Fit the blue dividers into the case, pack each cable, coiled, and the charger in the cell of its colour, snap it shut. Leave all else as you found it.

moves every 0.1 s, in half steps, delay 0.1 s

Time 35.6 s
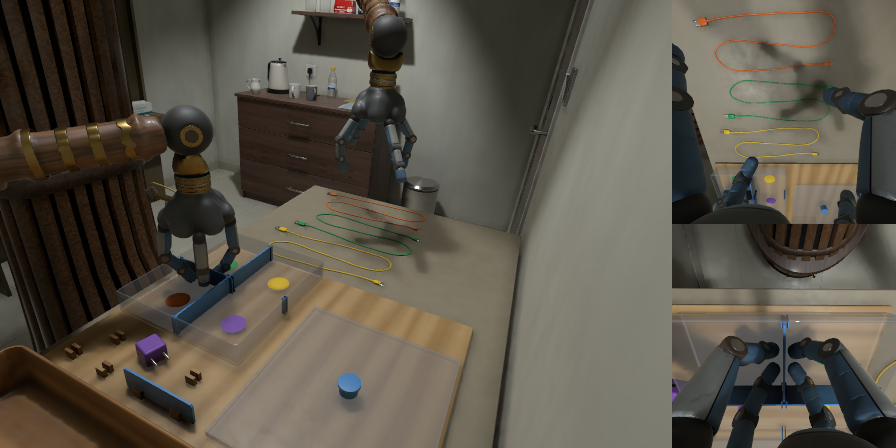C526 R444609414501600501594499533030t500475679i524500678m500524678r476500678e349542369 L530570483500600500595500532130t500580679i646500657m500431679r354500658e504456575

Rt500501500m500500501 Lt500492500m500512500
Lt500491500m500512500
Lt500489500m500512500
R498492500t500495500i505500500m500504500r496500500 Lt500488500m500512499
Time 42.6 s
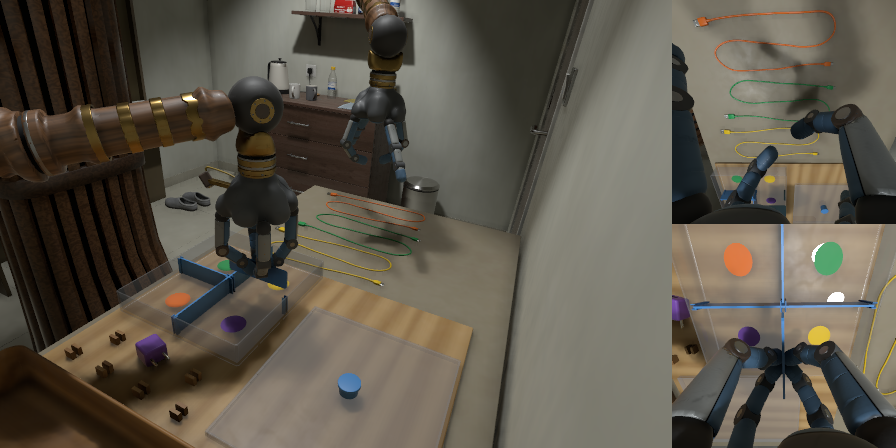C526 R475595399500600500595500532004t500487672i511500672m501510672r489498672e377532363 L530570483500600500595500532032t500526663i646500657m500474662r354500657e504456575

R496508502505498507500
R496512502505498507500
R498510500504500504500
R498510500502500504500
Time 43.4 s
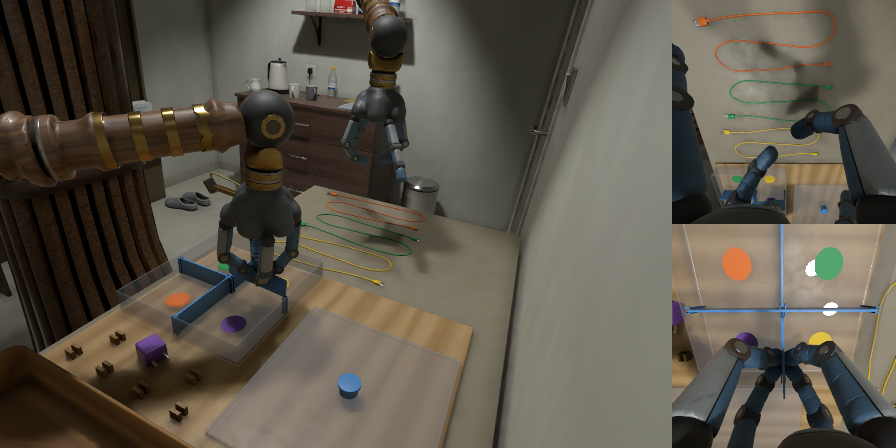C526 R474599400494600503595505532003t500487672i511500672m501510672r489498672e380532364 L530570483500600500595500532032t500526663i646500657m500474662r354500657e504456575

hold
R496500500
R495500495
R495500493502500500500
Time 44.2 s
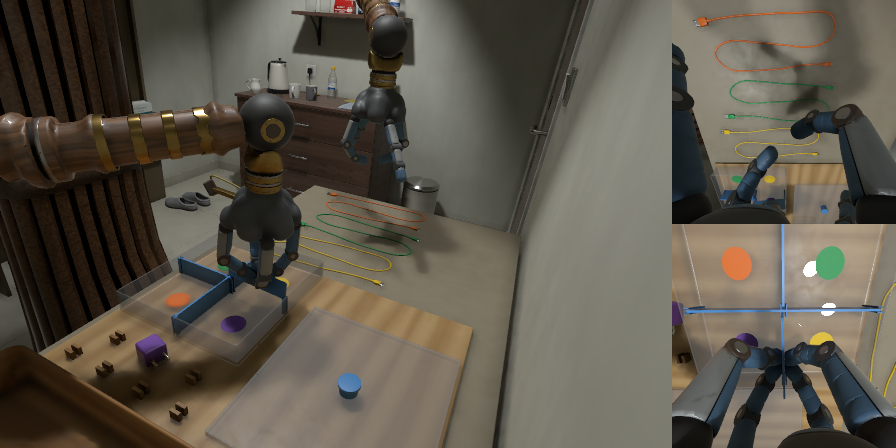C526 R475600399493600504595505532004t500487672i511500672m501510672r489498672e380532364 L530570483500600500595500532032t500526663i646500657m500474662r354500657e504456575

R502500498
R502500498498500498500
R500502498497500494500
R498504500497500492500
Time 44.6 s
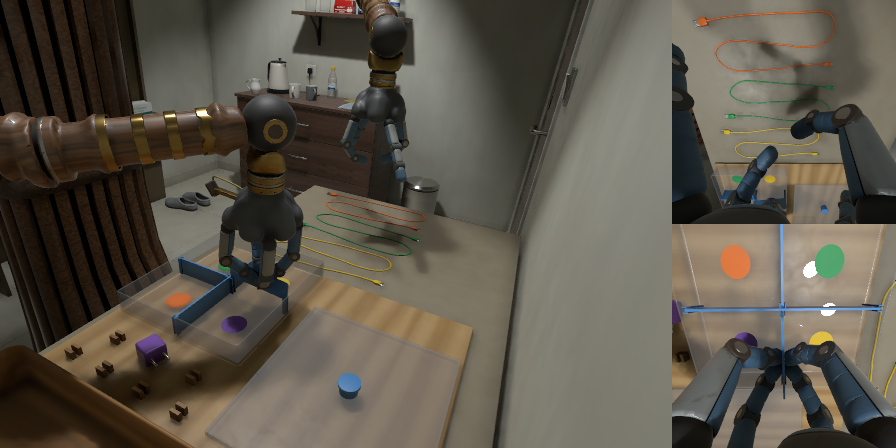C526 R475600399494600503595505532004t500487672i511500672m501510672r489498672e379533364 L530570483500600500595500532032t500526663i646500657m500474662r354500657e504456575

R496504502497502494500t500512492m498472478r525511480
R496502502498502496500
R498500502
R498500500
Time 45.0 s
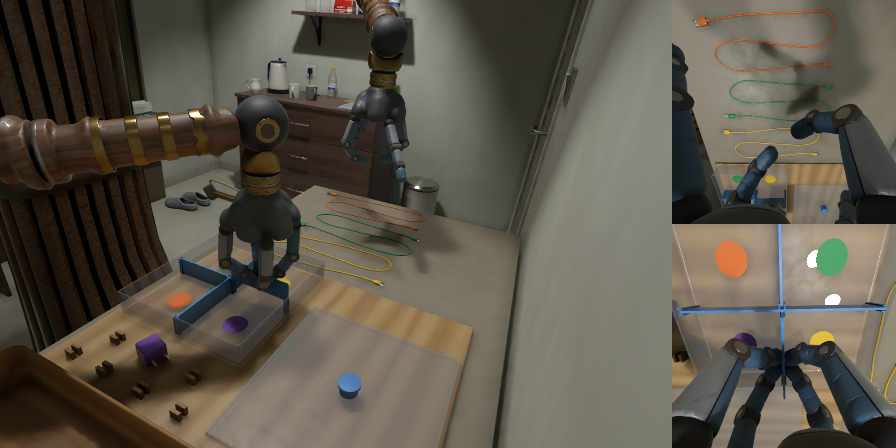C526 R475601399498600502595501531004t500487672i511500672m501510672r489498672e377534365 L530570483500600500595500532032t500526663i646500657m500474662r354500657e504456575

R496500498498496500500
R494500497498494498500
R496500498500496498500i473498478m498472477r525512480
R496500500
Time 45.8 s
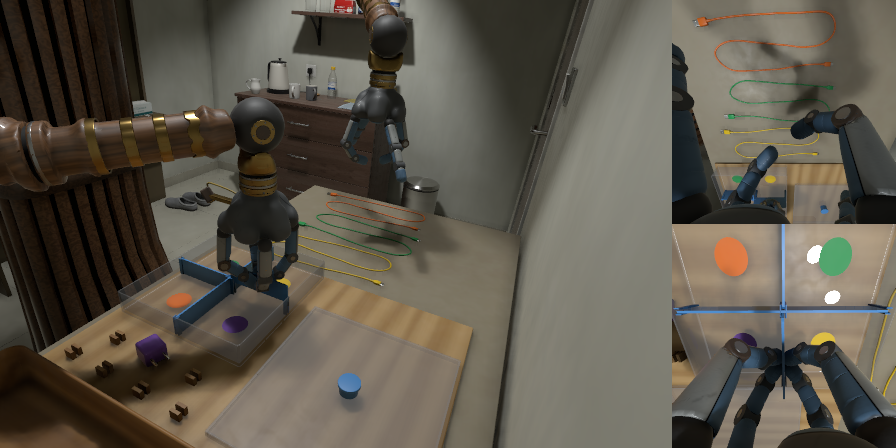C526 R475602399500600500595500532004t500487672i511500672m501510672r489498672e376534365 L530570483500600500595500532032t500526663i646500657m500474662r354500657e504456575

R498504500
hold
hold
R498506500t501511493r525513480
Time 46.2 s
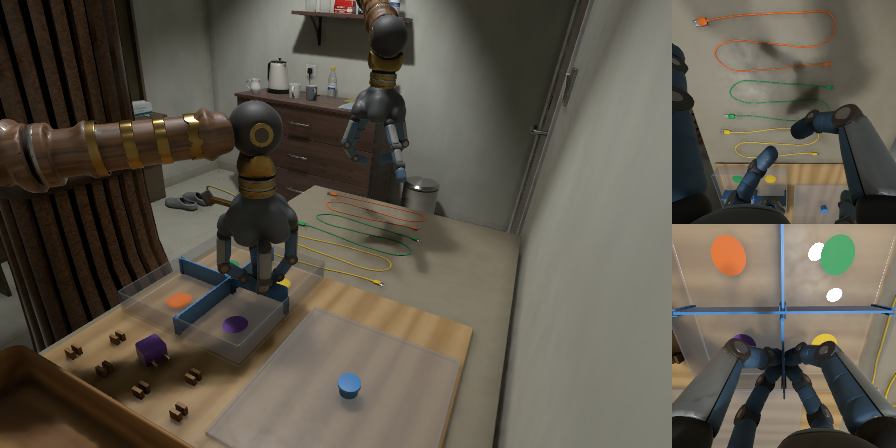C526 R475603399501600500595499532004t500487672i511500672m501510672r489498672e375535365 L530570483500600500595500532032t500526663i646500657m500474662r354500657e504456575

R496514500
R496520500
R498520500
R498520500e506498501
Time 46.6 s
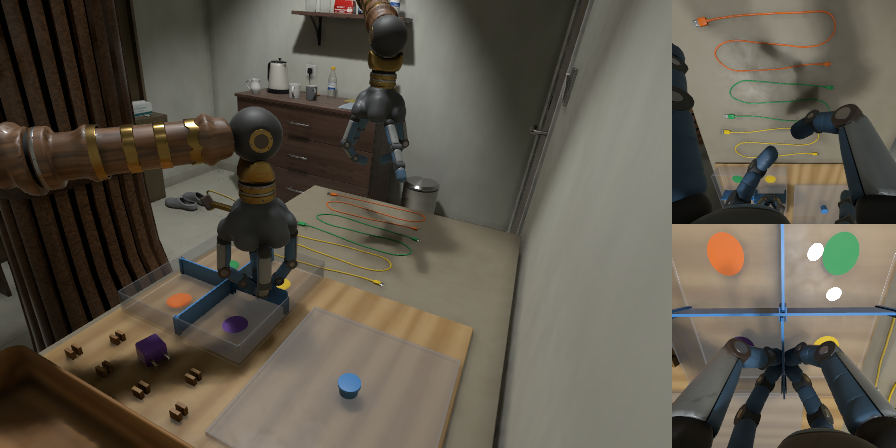C526 R475607399501600500595500532004t500487672i511500672m501510672r489498672e375535366 L530570483500600500595500532032t500526663i646500657m500474662r354500657e504456575

R496518500i473497478m498471476r525514480
hold
hold
hold
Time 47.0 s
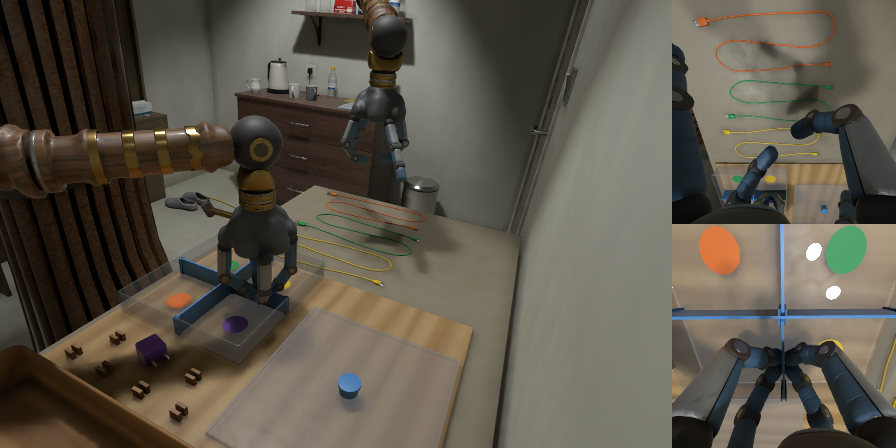C526 R475609399501600500595499532004t500487672i511500671m501510672r489498672e375535366 L530570483500600500595500532032t500526663i646500657m500474662r354500657e504456575

L499506472500492498500
R496504500t500508495i478498484m498477483r521507485 L501514444500480498500
Rt500503498i492499495m499492495r507504496 L502522418500472500500
Rt500499500i501500500m500501500r499500500 L503524402500466500500e521538408
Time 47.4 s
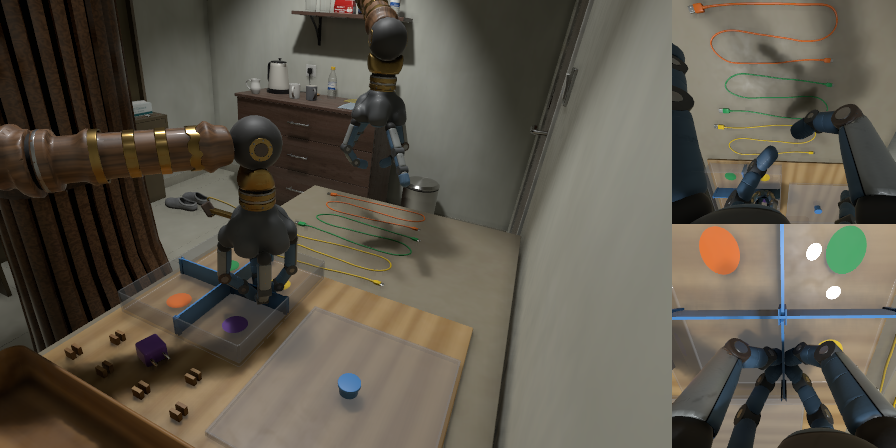C526 R475609399501600500595499532004t500487673i511500671m501510672r489498672e375535366 L530572475500600500591500542032t500526663i646500657m500474662r354500657e507461566

Rt500499500i501500500 L502528396500464500500e518538397
Rt500498500i501500500m500502500r498500500 L502528394500462498500e512540395
Rt500498500i501500500m500502500r498500500 L504528394500462498500e507538392
Rt500496500i503500500m500503500r496500500 L502528394498462498500e500538393
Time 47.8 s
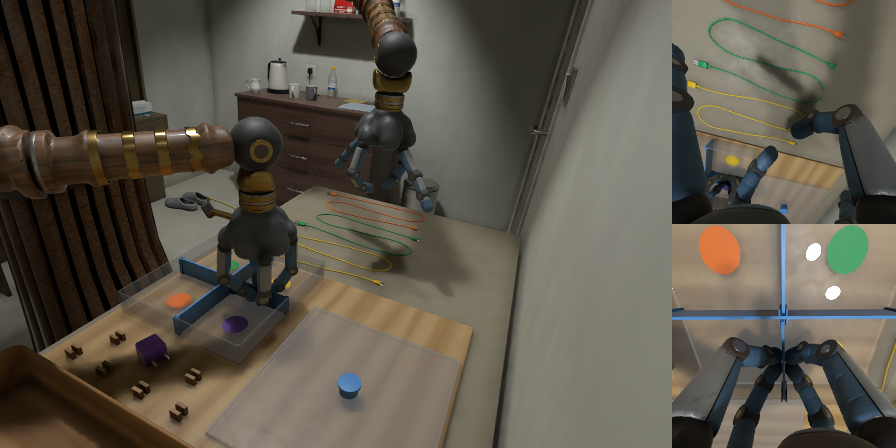C526 R475609399501600500595500532008t500485673i513500672m501513673r487498672e375535366 L531578455499600500578500563032t500526663i646500657m500474662r354500657e509467549

Ri503500500r496501500 L502528394498462498500e495536391
Rt500498500r498501500 L502534400498464498500e489536390
Rt500496503i507500503m499508503r493501503 L501552420498472498500
R498494502t500493504i509500505m499510505r491501505 L503570444498480498500
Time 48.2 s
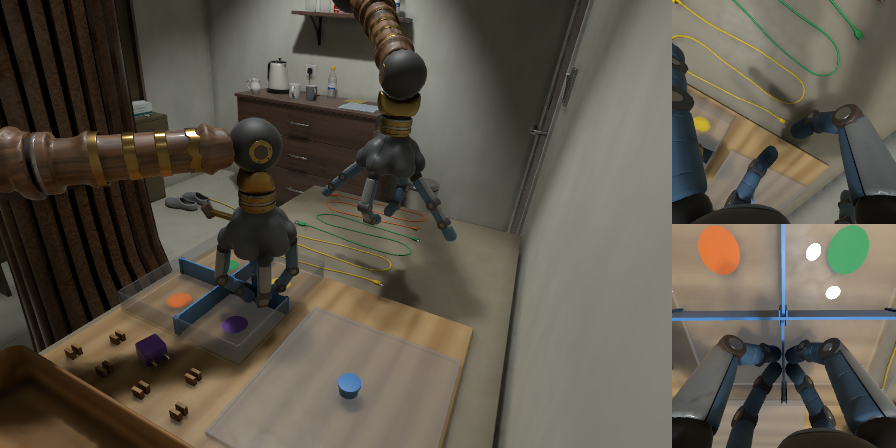C526 R475610399501600500595499532015t500481673i516500672m501515673r483499672e375536366 L532585432499600500557500582032t500526663i646500657m500474662r354500657e508475526

R500472502t500492504i510500505m499511505r490501505 L501570472498490498500
R500450500t500494503i508500504m500508504r492501504 L499554494
R499436494t500496502m500505502 L500528504
R498436480t500500501i500500501m500499501r499500501 L500508504
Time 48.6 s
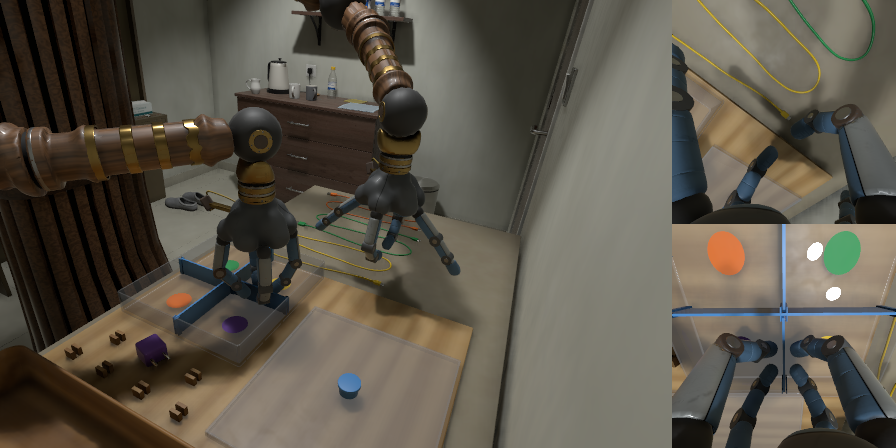C526 R475604399501600500595499532034t500473677i526500677m500526678r474500677e375535365 L532599424499600501549500587032t500526663i646500657m500474662r354500657e503485515

R498444449500490500500t500502499i496500498m500496498r503500498e505468460
R499454419502478500500t500512494i483500491m500482491r517500492
R499460403502458502500t500500501i500499500m500499500r500500501
R499464401500440502500t500507497i490500496m500489495r510500496
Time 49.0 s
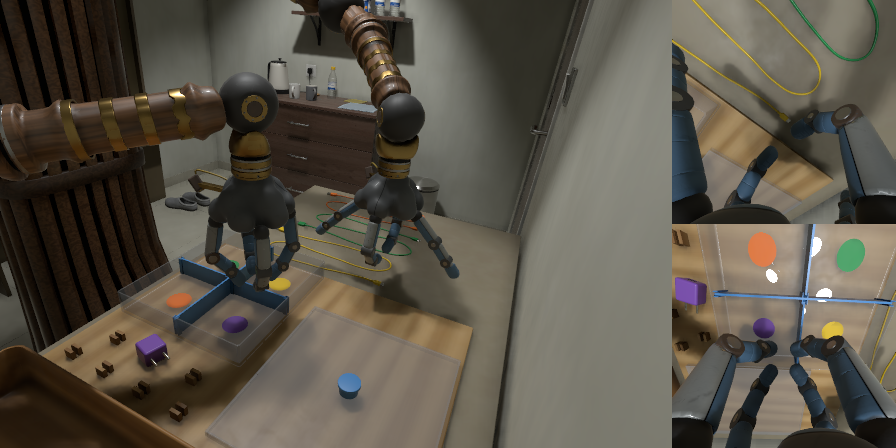C526 R475592389501600500592499540027t500476677i522500676m500522676r477500676e374529357 L533600424500600500549500587032t500526663i646500657m500474662r354500657e503485515

R499466401498430500500t500495504i508500505m500508505r493500505
R499466403498430500500t500503499i496500499m500496499r505500498
R500468411500434500500t500495503i507500504m500509504r493500504
R499472423500442500500e501440454
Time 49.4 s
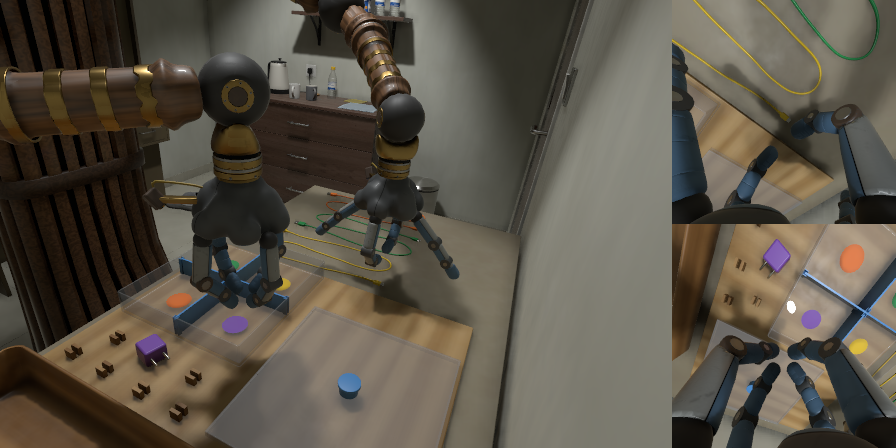C526 R475584364500600500557500582022t500478677i520500676m500519676r480500676e372512340 L532600424500600500549500587032t500526663i646500657m500474662r354500657e503485515

R499478439500454500500
R499482458500468500500
R498490480498484500500m500501501 L500498504
hold
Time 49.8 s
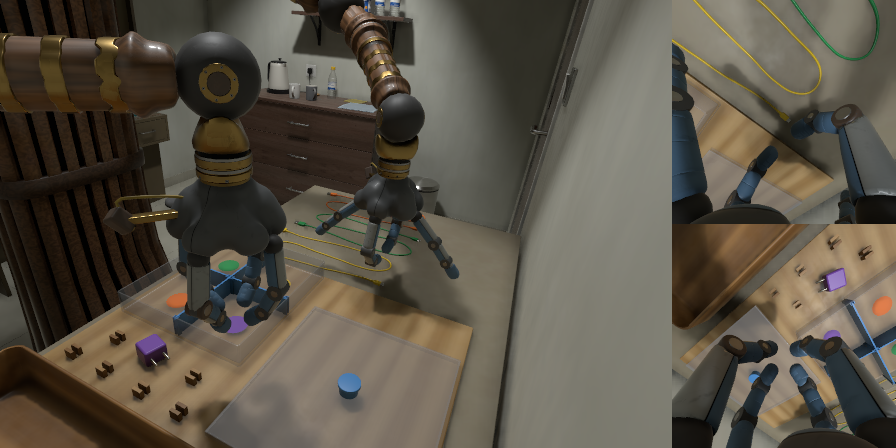C526 R475580352500600500529500596032t500474679i525500679m500526678r474500679e371505335 L532601424500600500549500587032t500526663i646500657m500474662r354500657e503485515

hold
R500498504500500500500
R498498502
hold
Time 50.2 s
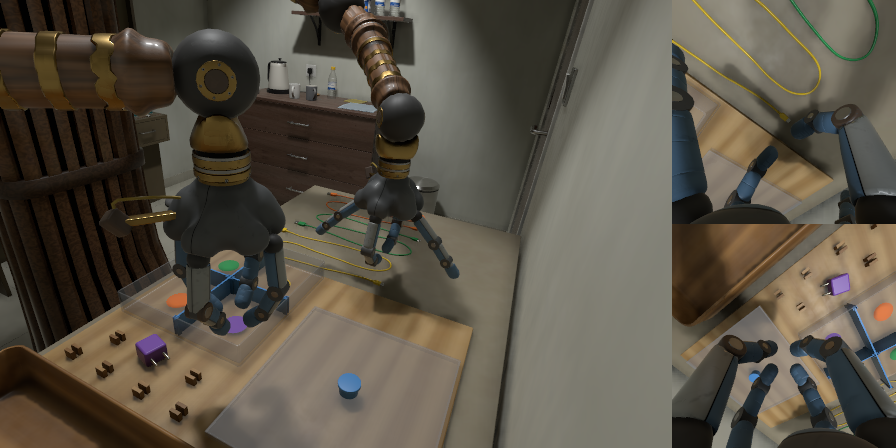C526 R474580352500600500528500596033t500474679i525500679m500526679r474500679e371505335 L533600424500600500549500587032t500526663i646500657m500474662r354500657e503485515

hold
hold
R500496504
R499496506 L500498504
hold
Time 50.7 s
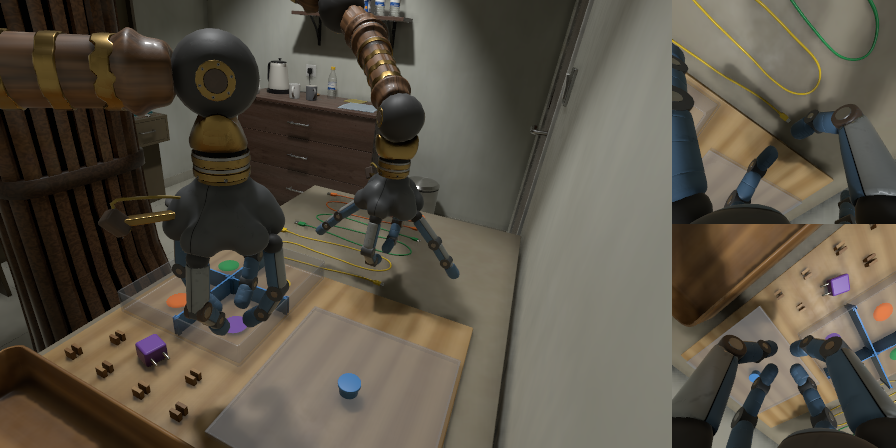C526 R474579352500600500528500596033t500474679i525500679m500526679r474500679e371505335 L533600424500600500549500587032t500526663i646500657m500474662r354500657e503485515

R500498504
hold
hold
L497526506e492514483
L497554510500502500500t500495497i497500502m500507496r503500503e482528478
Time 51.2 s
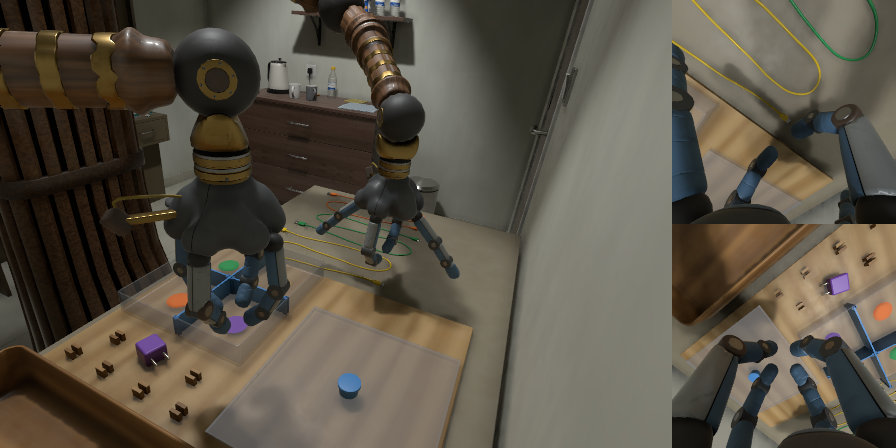C526 R475579352500600500528500596033t500474679i525500679m500526679r474500679e371505335 L533601424500600500549500587032t500526663i646500657m500474662r354500657e503486514

L495558507500504500500t500498500i500501500m500502501r500501500
L497546506t500497498i500500501m500504498r501500501
L498538504t500491495i496500504m500513492r503500502
L500532504t500499500i499500500m500502499r500500499
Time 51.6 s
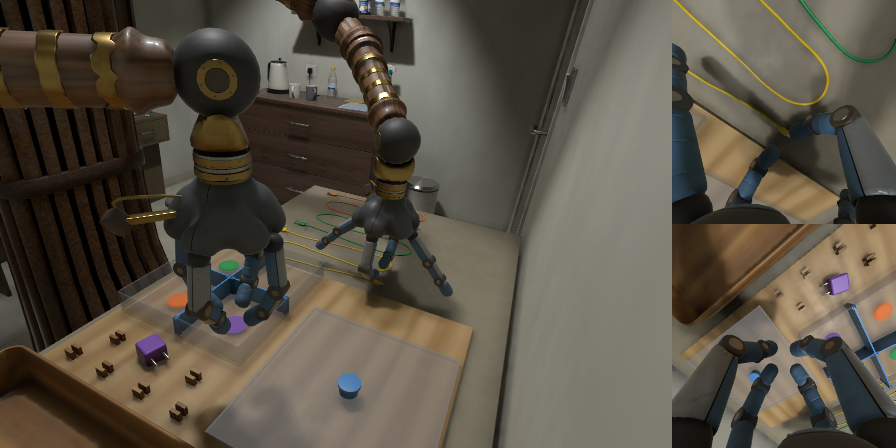C526 R475579352500600500528500596033t500474679i525500679m500526679r474500679e371504335 L532613426500600500550500586025t500522661i646500658m500478661r355500659e499493511

L498532504t500495498i497500502m500508496r504500503
L498530502t500505504i505500496m500493506r497500497
L500518502i505500496r497500498
Lm499491506
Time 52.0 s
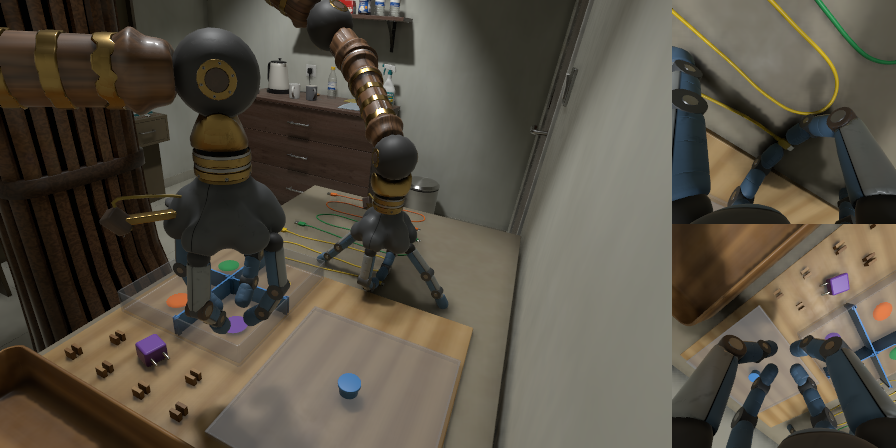C526 R474579352500600500528500596033t500474679i525500679m500526679r474500679e371504335 L532619426499600500551500586013t500518659i642500661m501485658r356500659e497496509

Lt500506505i503500497m499490506
Lt500507506i502500497m499489507
L496510502t500508507i502500498m499488508
L496504502t500509508i501500499m499487508
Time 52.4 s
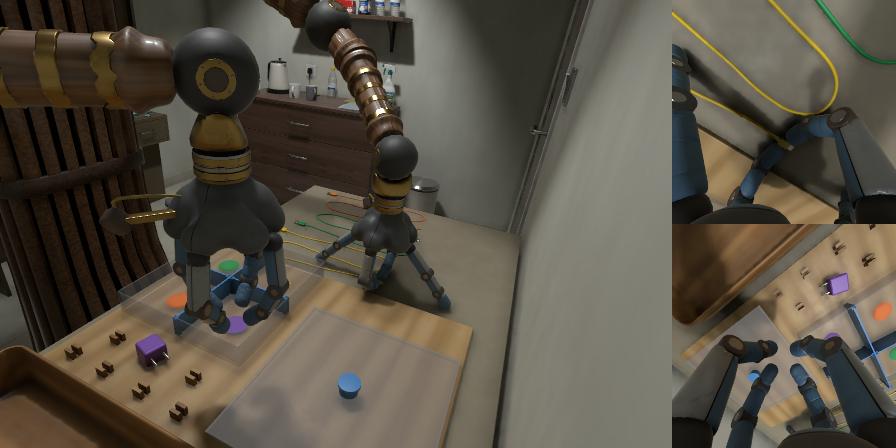C526 R475579352500600500528500596033t500474679i525500679m500526679r474500679e371504335 L533619426500600499551501586014t500518659i645500658m501484659r354500657e497496510

L496498502t500510508m499485508
L496498502t500510508m499485508
Lt500503504m499495505
Lt500497501m499502502
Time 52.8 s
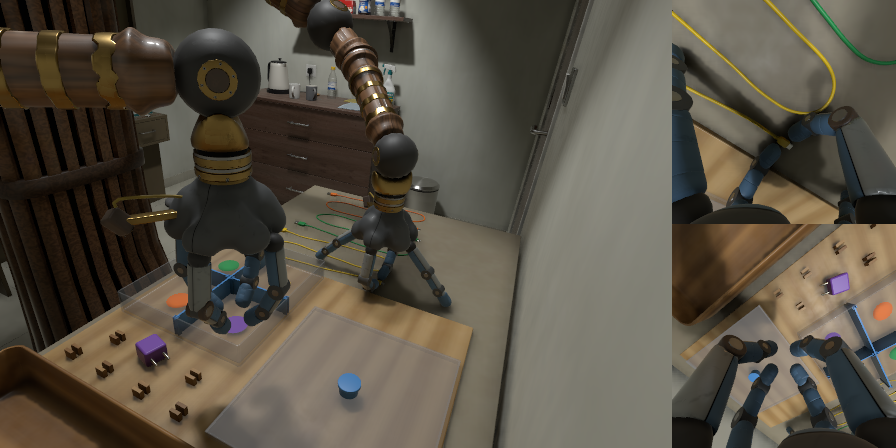C526 R475579352500600500528500596033t500474679i525500679m500526679r474500679e371504335 L533618426500600500550500586024t500522663i646500657m500479663r354500657e498495510

Lt500495500m500504500
Lt500494499m500506499
Lt500495500m500505500
Lt500495500m500504500
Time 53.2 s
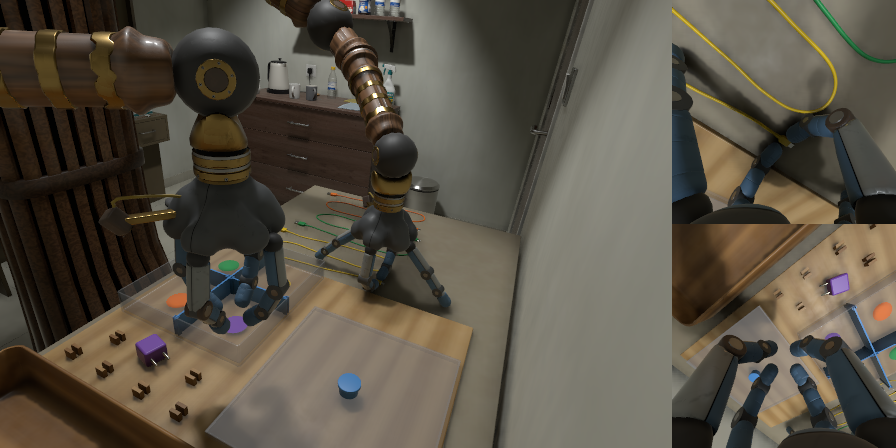C526 R474579352500600500528500596033t500474679i525500679m500526679r474500679e371504335 L532618425500600500551500586013t500516662i646500657m500484662r354500657e498496510

Lt500496501m500504501
Lt500501501m500501501
Lt500500499i498500502m500502499r502500502
Lt500498498i493500506m500504497r507500506
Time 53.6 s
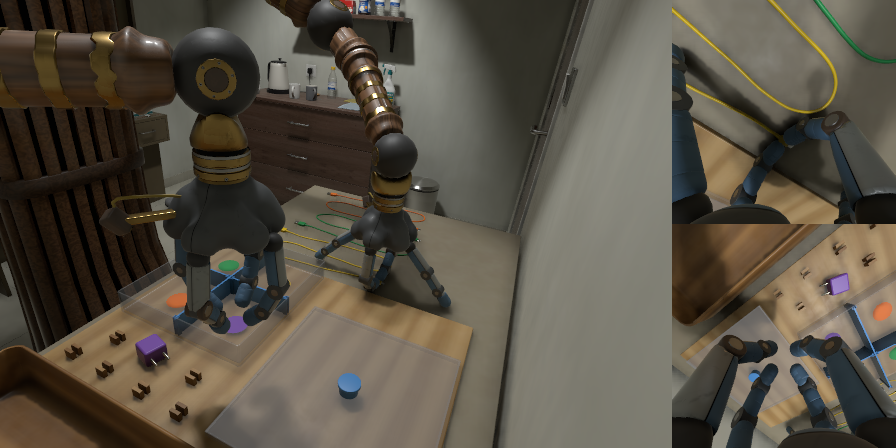C526 R474579352500600500528500596033t500474679i525500679m500526679r474500679e371504335 L532618425500600500551500586007t500514662i646500657m500487662r354500658e497495510

Li492500506m500503497
Li492500506m500503498r508500506
Li492500506r508500506
hold
Li492500506r508500506
R500498502500498500500 L498500504
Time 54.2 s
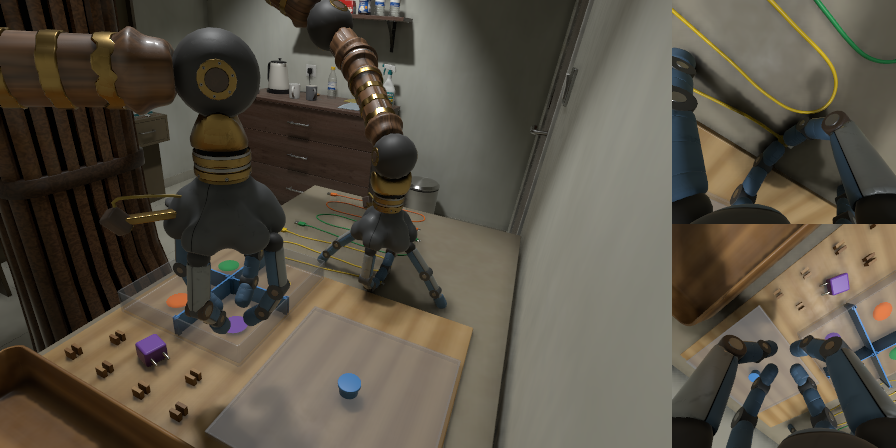C526 R475579352500600500528500596033t500474679i525500679m500526679r474500679e371504335 L532618426500600500550500586006t500513662i639500663m500487662r361500664e497495510

R502498498500484500500 L498492502e503492492
R507496493500464500500 L498482502i492500505r508500506
R509494489500446500500 L500472502i492500505r508500505
R512492485500432500500 L500462504i492500505r506500504
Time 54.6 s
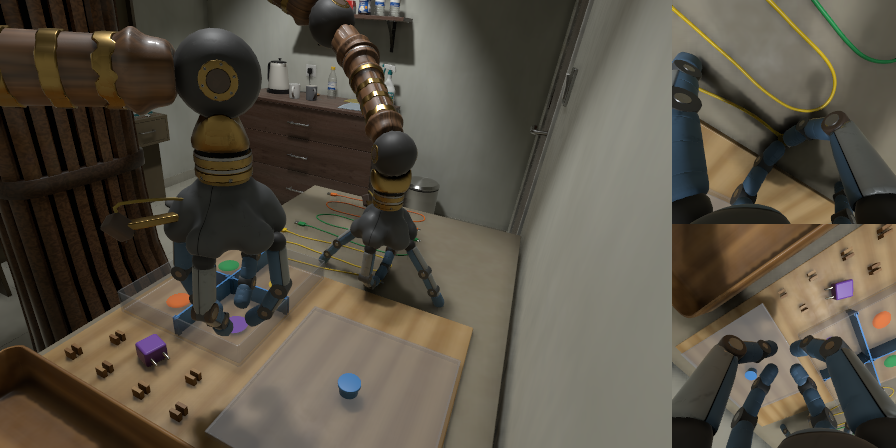C526 R476579351500600500509500600033t500474679i525500679m500526679r474500679e373501333 L532616425500600500550500586005t500512662i631500668m500488661r368500669e499493511

R512490481500420498500e524456483 L498444504i492500504
R514490482500414498500e526454485 L496428504500502500500i493500504r504500502
R514490482500418498500e525460489 L485422506500510500500r502500501
R512492485500424500500 L467426508500520500500r502500501
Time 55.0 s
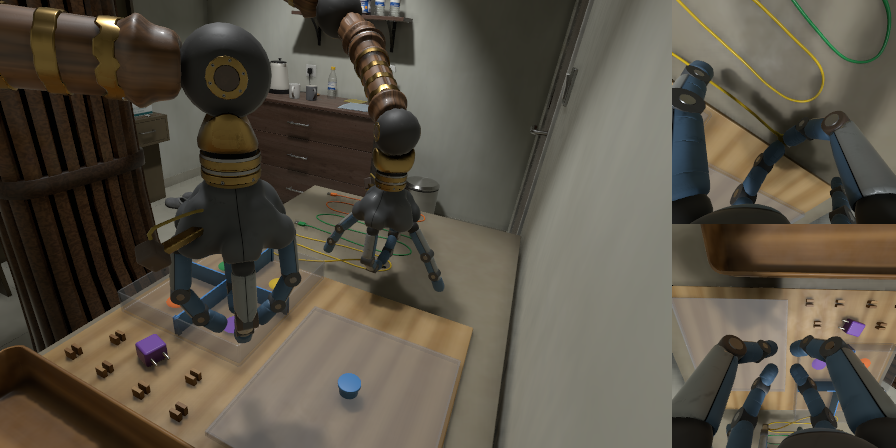C526 R479578346500600501451500587033t500474679i525500679m500526679r474500679e377492329 L532603426501600500552500586005t500513662i623500673m500488661r374500673e504484517

R510492487498440500500 L436446515500538502500r503500501
R507494493500456498500 L407468521502554502500t500498499e511476529
R502496496500476498500 L390482525502564502500r503500501e510476521
L384488525500570502500r502500501e508480515
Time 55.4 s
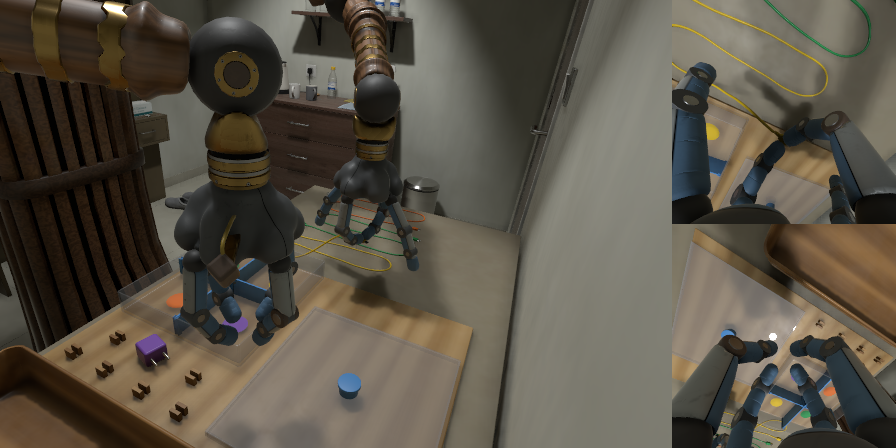C526 R481577343500600501420500560033t500474679i525500679m500526679r474500679e378488328 L516593429501600500576500565005t500512662i621500674m500488661r378500674e507478525

L381492522500572502500e505484507
L381494516502570502500e503486492
L395498484502562502500e497496457
L414506446500550502500e489508422
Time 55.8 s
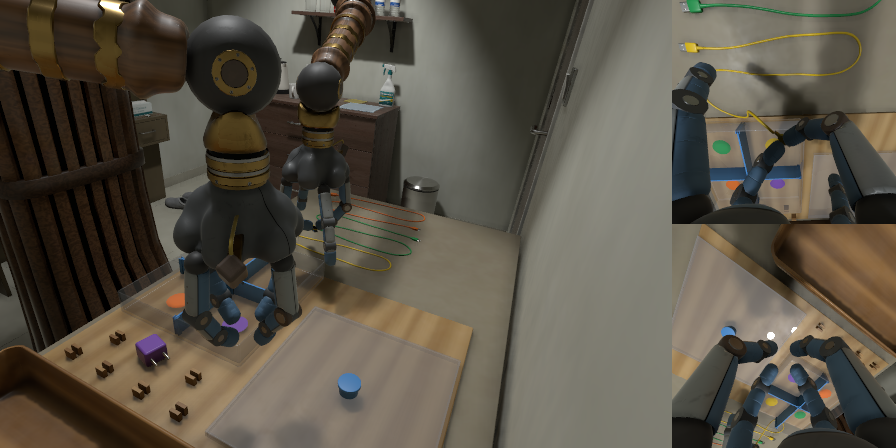C526 R481577343501600501419500559033t500474679i525500679m500526679r474500679e378488328 L491591433501600500599499517005t500512662i621500674m500488661r379500675e508474523

L446510411500530500500e480518399
L476514393500512500500e470526392
L494518401e467526404
L497520419e467526420
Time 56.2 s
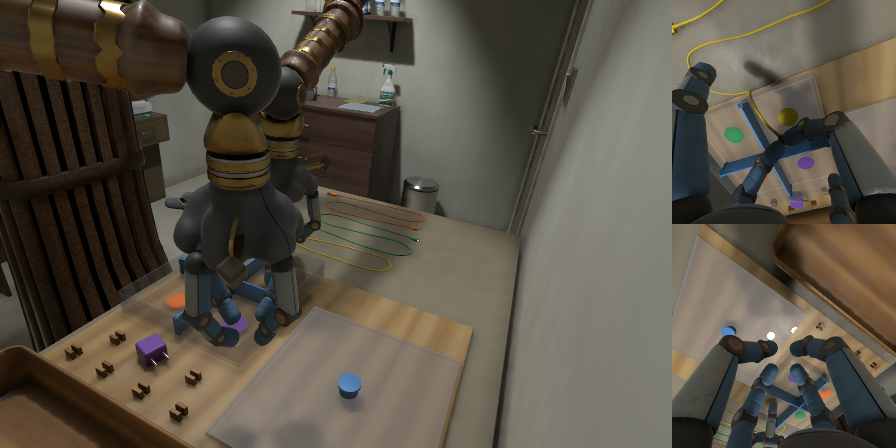C526 R481577343501600501420500559033t500474679i525500679m500526679r474500679e379488328 L481594412500600500600500497005t500512662i621500674m500488661r379500675e502478502

L500528452e474526449
L500534480
L502538496
L500538502
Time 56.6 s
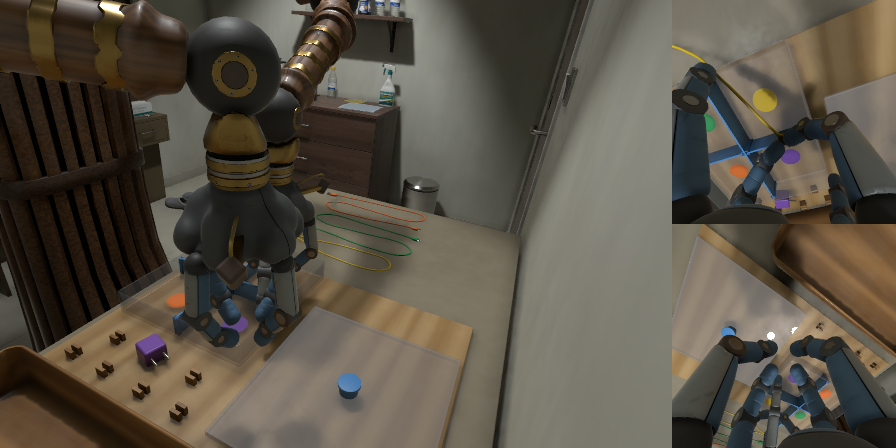C526 R481577343501600501420500559033t500474679i525500679m500526679r474500679e379488328 L481601403500600500600500498005t500512662i621500674m500488661r379500675e498483494

L500524502
Lm500503498
Lt500502499i502500499m500500499r495499497
L499510508t500508501i511500493m500492501r494499497
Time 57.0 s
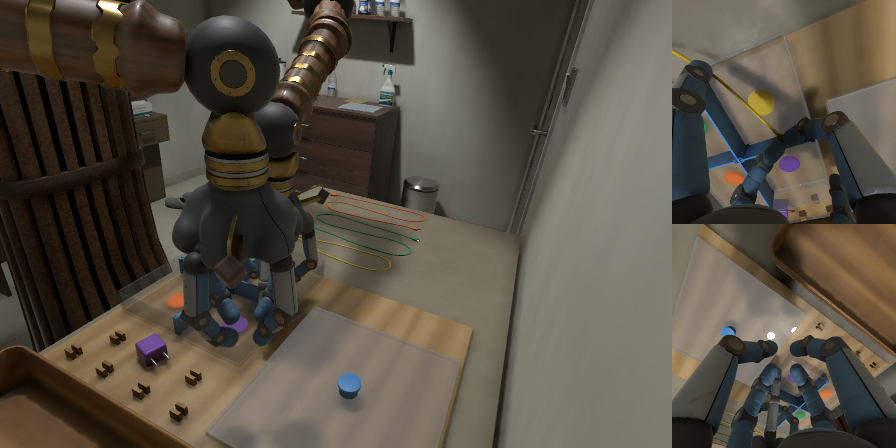C526 R481577343501600501420500560033t500474679i525500679m500526679r474500679e378488328 L481604402500600503600500498005t500512662i625500672m500488661r378501674e496485491

Lt500513501i517500488m499486501r485499491
Lt500512501i517500488m500486502r484499489
Li519501485r484499488
Li513501489m500496501r489500491
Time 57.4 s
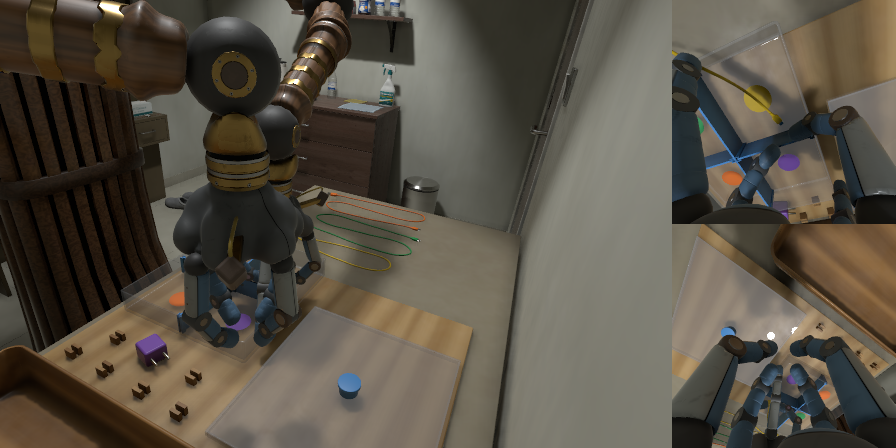C526 R481577343501600501420500559033t500474679i525500679m500526679r474500679e379488328 L481605402500600502600500498030t500525662i639499663m500476662r363500665e496485493

Li510501491
Li501500499
Li497500503
Li496500504
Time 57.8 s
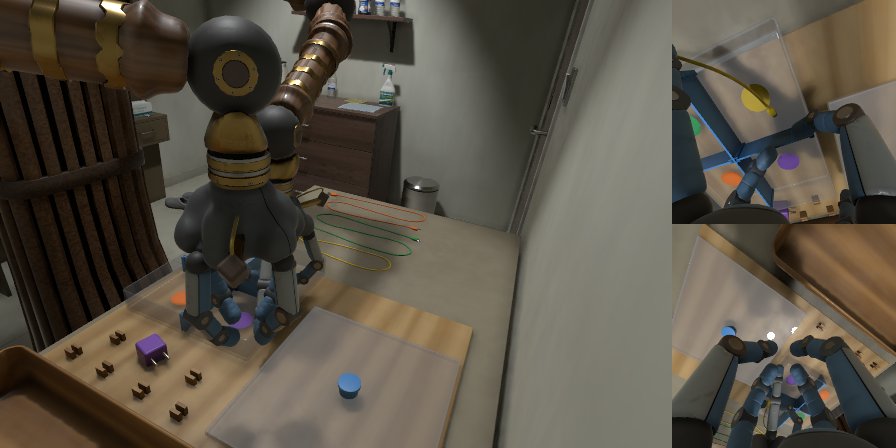C526 R481577343501600501420500559033t500474679i525500679m500526679r474500679e379488328 L481605403500600500600500498034t500527662i649500654m500473663r355500658e497485494

L500498502500500500500
L500494502
L500472504
R499498506500498500500 L503448508500502500500e515470510
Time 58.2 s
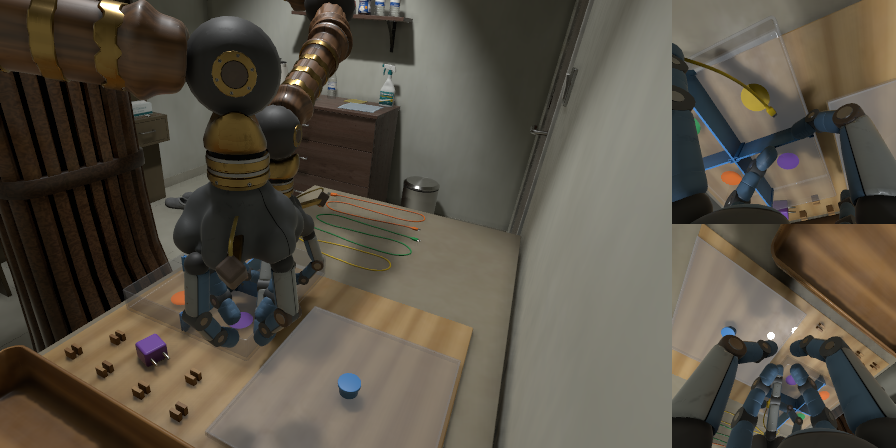C526 R481577343501600501420500559033t500474679i525500679m500526679r474500679e378488328 L481604403500600500600500498034t500527662i647500657m500473663r355500658e498484495

R499502528500488500500 L526450533500508500500e525464531
R499508558500478500500 L553468563500514500500e529472558
R500514589498468500500 L575486583500518502500e529480576
R499518611498458500500 L584496592500520502500e525484579
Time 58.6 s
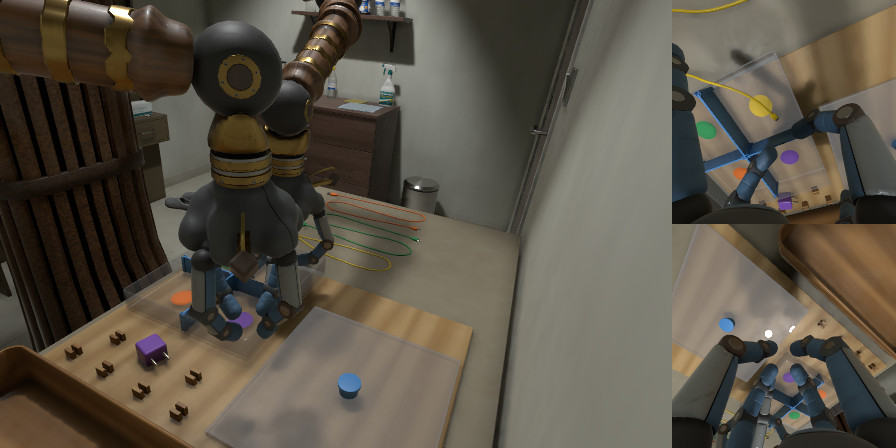C526 R481578351501600501413500550033t500474679i525500679m500526679r474500679e381489329 L489596411501600500600499490034t500527662i646500657m500473663r355500658e504477507

R498522619500454500500 L584500594500520500500e519490577
R498522619500454500500 L582500592500520500500e516490572
R497522614500454500500 L582500592502520500500e512488572
R497522614502452500500 L582500592502520500500e508490569
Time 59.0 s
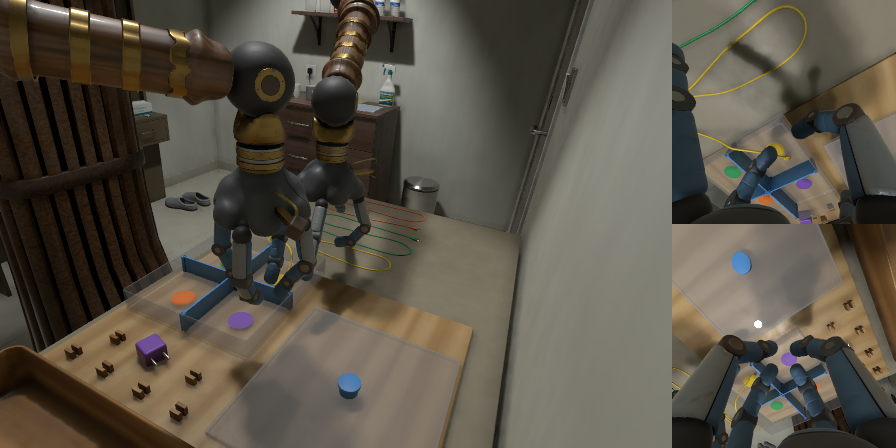C526 R481583377500600500401500517033t500474679i525500679m500526679r474500679e390491334 L508596431500600499597500475034t500527662i646500657m500473663r355500658e509473525

R498526617502446500500 L582502590500520500500e506486565
R499534615500440500500 L580502588500520500500
R498538604500438500500 L570500577500518498500
R497538592500442500500 L551500560500514498500
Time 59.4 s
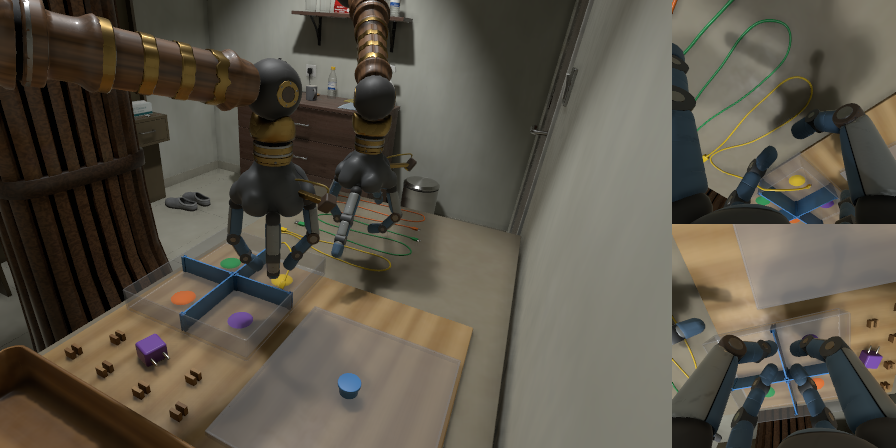C526 R482590401500600500403500474033t500474679i525500679m500526679r474500679e402493342 L527596450500600500592500460034t500527662i646500657m500473663r355500658e510471540

R496530572502452500500 L526498533
R496520548502466500500 L507498509
R497510522502482498500
R497502506
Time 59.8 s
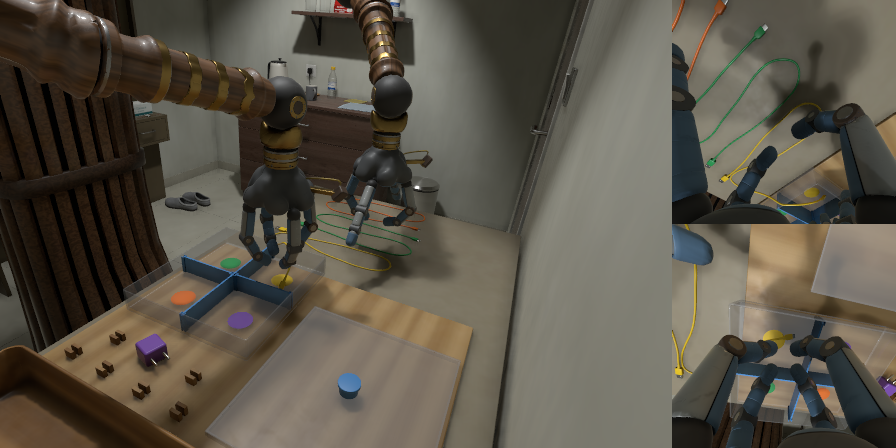C526 R482596415499600500417499445033t500474679i525500679m500526679r474500679e409495348 L532596456500600499590500456034t500527662i646500657m500473663r355500658e509471543

hold
L498498502
L498498502
hold
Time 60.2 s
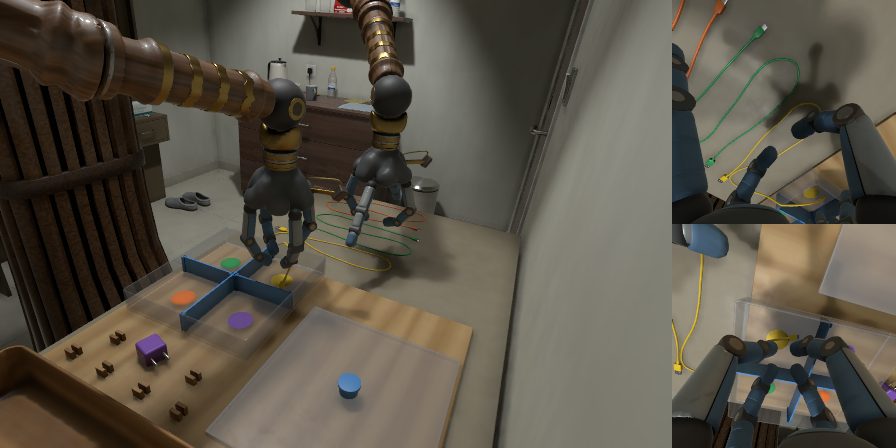C526 R482597416500600501417500444033t500474679i525500679m500526679r474500679e409495347 L532596456500600500590500456034t500527662i646500657m500473663r355500658e509471543

hold
R496500498 L496498498
hold
R498498498
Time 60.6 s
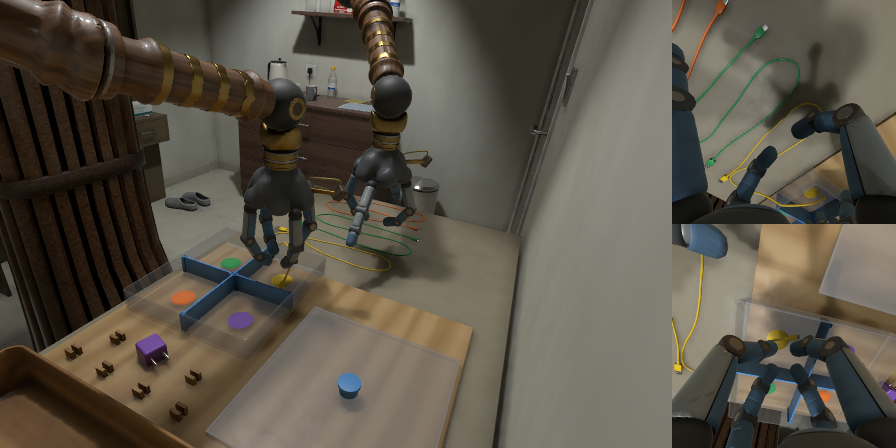C526 R482597415500600501417500444033t500474679i525500679m500526679r474500679e409495347 L532596456500600500590500456034t500527662i646500657m500473663r355500658e509471543

hold
R498498500
R504508504500502500500 L489502507
R515526512500506500500 L471508521e499502508
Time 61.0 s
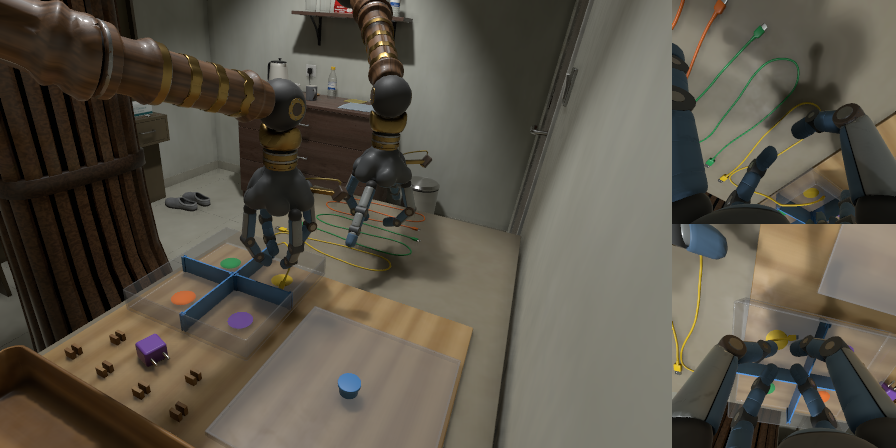C526 R482597415500600501417500445033t500474679i525500679m500526679r474500679e409495348 L532597456500600500590500456034t500527662i646500657m500473663r355500658e509471543

R520540516500506500500 L458516531e498500518
R513544512 L451520537
R505542505 L456528531
R500540500 L474534519
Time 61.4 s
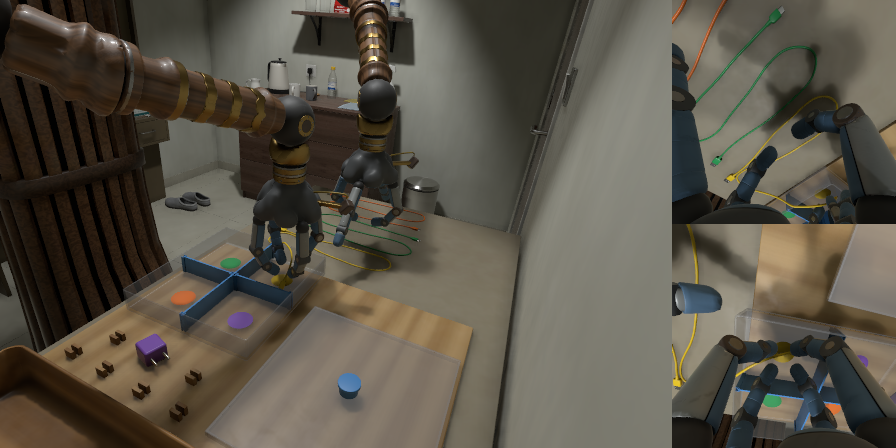C526 R485604418499600501415500447033t500474679i525500679m500526679r474500679e412499353 L524600462500600500590499456034t500527662i646500657m500473663r355500658e509470547

R496532500500520498500 L487540507
R496516500500562498500i502499501e485530510 L496542500
R492508497500592500500i503499501 L498542498
R490506499500604500500 L498540500
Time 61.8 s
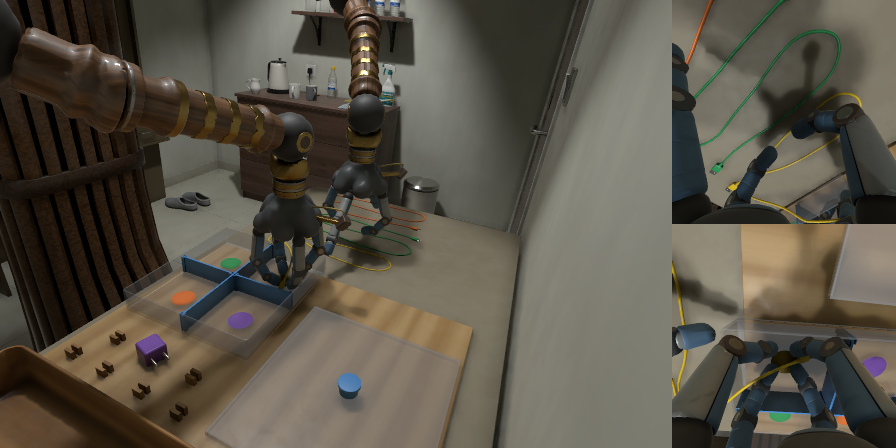C526 R485610418500600501403500475030t500475678i524499678m501525678r475500679e408506355 L521610464500600500590500456034t500527662i646500657m500473663r355500658e507478547

R490506499500606500500m498501501 L496532502500500500500
R492506499500604502500m498502501 L485516506
R492506497500606502500t500497501i503502501 L477502509
R492506497500608502500t500496501 L473498511e501496506
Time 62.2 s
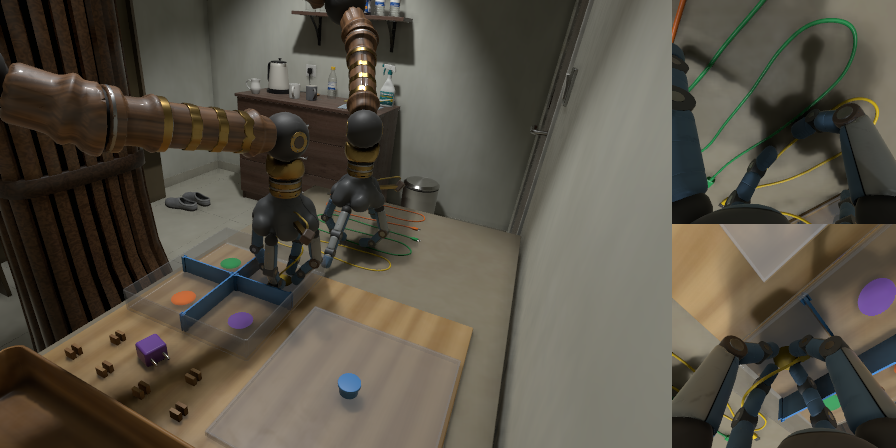C526 R484610418501600501413500550028t500476678i525499678m500524678r475500679e400517359 L519616466500600500590500456034t500527662i646500657m500473663r355500658e506481548

R492506499500610502500t500497501m499503501 L475498511
R490506501500610502500m499503501 L483498506
R490506501500610500500t500498502i502502502r498499501
R492506499498610500500e470548549
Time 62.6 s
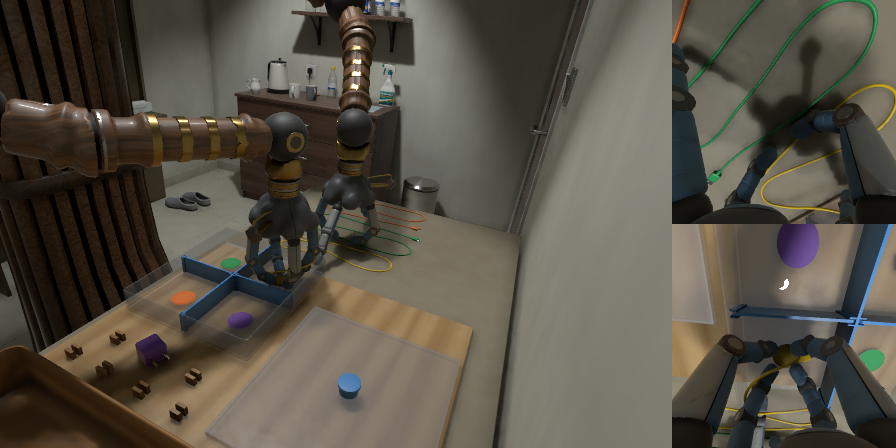C526 R483610418501600501478500597031t500475678i526500678m500525679r475501679e391530367 L515616467500600499590500456034t500527662i646500657m500473663r355500658e506481549

R494506501500610502500t500497502m499502501e476544552
R496508502500610500500r499499500
R498508500500610500500i503501501
R498508500500610500500r497498501
